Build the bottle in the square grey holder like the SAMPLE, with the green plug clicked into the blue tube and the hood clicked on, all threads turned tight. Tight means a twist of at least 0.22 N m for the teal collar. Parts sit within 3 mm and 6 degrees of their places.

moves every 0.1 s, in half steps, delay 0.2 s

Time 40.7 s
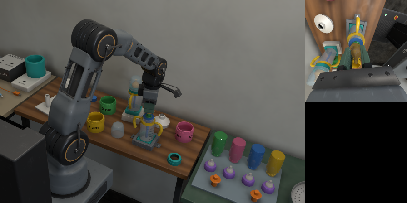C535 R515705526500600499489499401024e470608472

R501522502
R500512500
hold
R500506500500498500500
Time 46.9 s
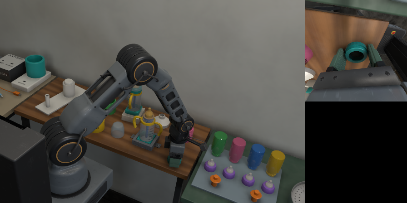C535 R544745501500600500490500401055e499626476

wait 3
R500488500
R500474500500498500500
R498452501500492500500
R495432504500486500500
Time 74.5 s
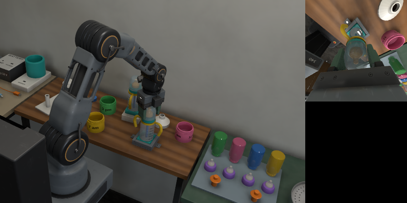C535 R515711527500600500581500559056e472609474

R500500500
hold
R500498500
R500490500
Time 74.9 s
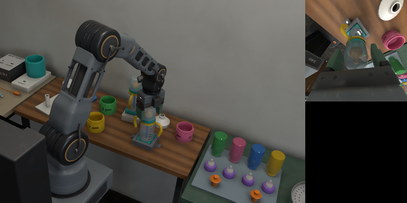C535 R515711527500600500581500559073e472609474

R500478500
R500458500
R499436498
R496418495
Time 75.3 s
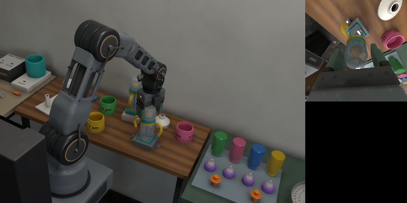C535 R515709527500600500581500559073e471609473

R492410491
R484414480
R475426469
R471448464
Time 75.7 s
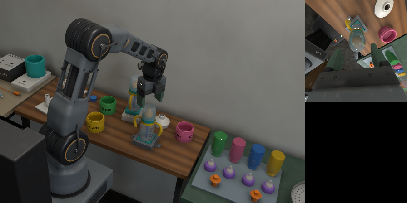C535 R515693526500600501581499559073e465605467

R471466467
R478482476
R487492484
R495498494
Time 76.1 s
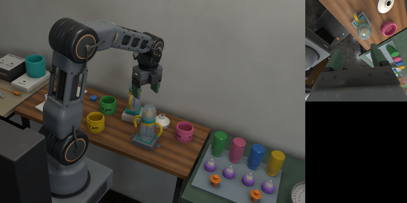C535 R509681519500600501581499559073e458602457

R499500498
hold
hold
hold
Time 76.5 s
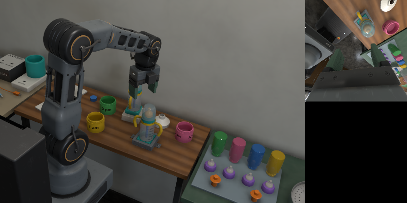C535 R507679517500600500581500559073e456602455

hold
hold
hold
hold
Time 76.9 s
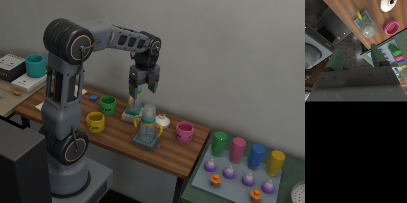C535 R507679517500600500581500559073e456602455

hold
hold
hold
hold
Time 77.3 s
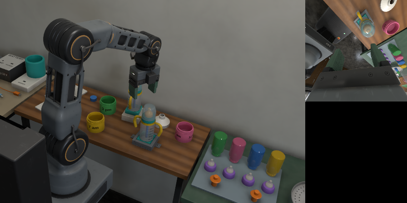C535 R507679517500600500581500559073e456602455

done
